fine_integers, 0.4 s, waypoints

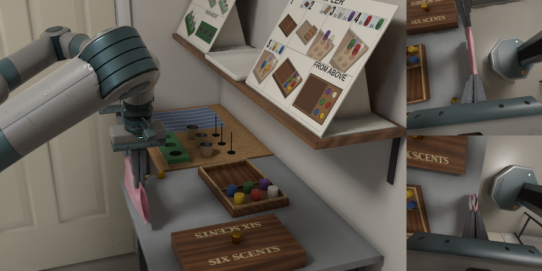R 489 -9 148, -1 17 -98, -100 -1 1, 2. L 488 179 150, 0 -34 -94, -100 -1 1, 2. Base. Camera 324 -1124 751, 27 88 -39, 95 -30 -1
48912,-880,14793,-21410,21304,1991,221,48812,17879,15000,20418,-20146,3531,223,0,0,0

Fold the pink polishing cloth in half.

53948,-936,8750,-22021,22311,4165,572,53833,17842,9005,19836,-19070,1534,541,18,40,-1
